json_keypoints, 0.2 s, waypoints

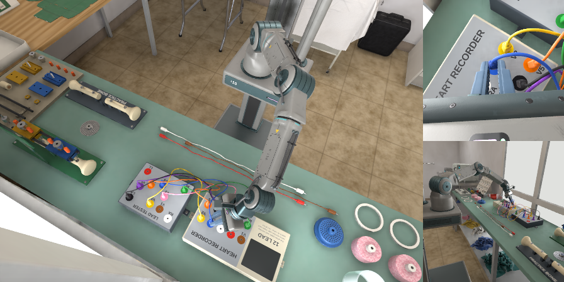R 765 156 108, 33 -43 -84, -78 -63 1, 12. Base. Camera 951 207 958, -46 -21 -86, -49 87 5
{"arm": {"points": [725.5, 207.1, 208.7, 777.3, 165.9, 107.3, 752.4, 146.0, 107.7]}, "base": [0.0, 0.0, 0.000]}

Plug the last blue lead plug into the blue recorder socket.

{"arm": {"points": [725.1, 206.1, 201.2, 772.2, 161.2, 99.9, 756.6, 148.6, 100.1]}}
